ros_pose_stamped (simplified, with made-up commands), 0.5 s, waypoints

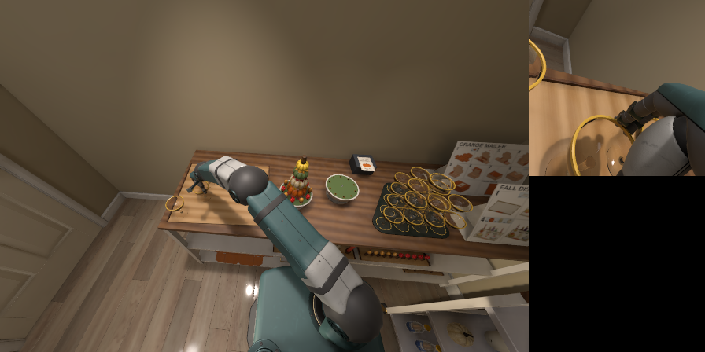R 526 568 111, 0 0 -100, 65 76 0, 76, tips 16 4 125, 21 96 127, 3 93 125. Base. Camera 16 181 858, 63 6 -77, 10 -100 0
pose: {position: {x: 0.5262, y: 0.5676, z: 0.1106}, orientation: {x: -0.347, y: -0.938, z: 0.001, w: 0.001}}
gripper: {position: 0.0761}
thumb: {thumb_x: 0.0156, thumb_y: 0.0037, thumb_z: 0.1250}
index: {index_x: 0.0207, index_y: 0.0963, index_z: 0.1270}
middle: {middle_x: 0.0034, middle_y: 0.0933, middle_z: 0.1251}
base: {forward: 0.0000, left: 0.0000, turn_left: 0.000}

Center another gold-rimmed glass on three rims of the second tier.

pose: {position: {x: 0.5322, y: 0.5541, z: 0.1709}, orientation: {x: -0.354, y: -0.935, z: 0.002, w: 0.000}}
gripper: {position: 0.0616}
thumb: {thumb_x: 0.0157, thumb_y: 0.0202, thumb_z: 0.1250}
index: {index_x: 0.0202, index_y: 0.0906, index_z: 0.1283}
middle: {middle_x: 0.0038, middle_y: 0.0844, middle_z: 0.1243}
